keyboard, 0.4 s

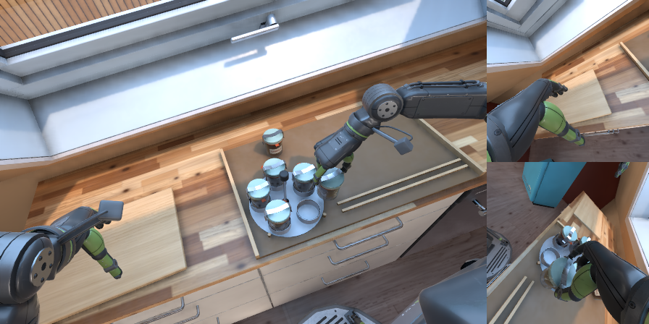R 144 573 390, 0 100 5, -94 1 -34, 48, tips 14 4 124, 16 88 126, 7 45 62, -10 43 56, -22 42 51. L -320 414 171, 0 100 0, 53 0 -85, 96, tips 15 12 123, 21 -106 124, 4 -106 125, -13 -107 122, -28 -104 102. Base. Camera 720, -12 77 63, 99 16 0

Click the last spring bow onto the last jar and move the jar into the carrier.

R> a57 r1 s34 e2 x15 L> a1 s1
